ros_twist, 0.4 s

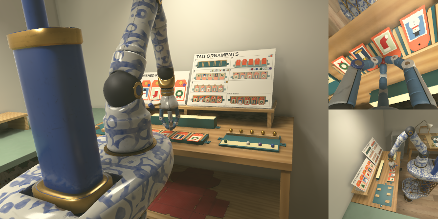R 446 59 903, -1 -1 -100, 86 50 -1, 9, tips 0 -12 146, 11 6 146, -11 6 146. Base. Camera -490 -428 1248, 85 47 -24, 46 -88 -9

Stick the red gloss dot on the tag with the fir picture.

twist: {linear: {x: 0.012, y: 0.226, z: -0.002}, angular: {x: -0.01, y: -0.02, z: 0.00}}
gripper: {position: 0.000}
thumb: {thumb_x: 0.000, thumb_y: 0.000, thumb_z: 0.000}
index: {index_x: 0.000, index_y: 0.000, index_z: 0.000}
middle: {middle_x: 0.000, middle_y: 0.000, middle_z: 0.000}
cmd_vel: {linear: {x: 0.000, y: 0.000}, angular: {z: 0.000}}
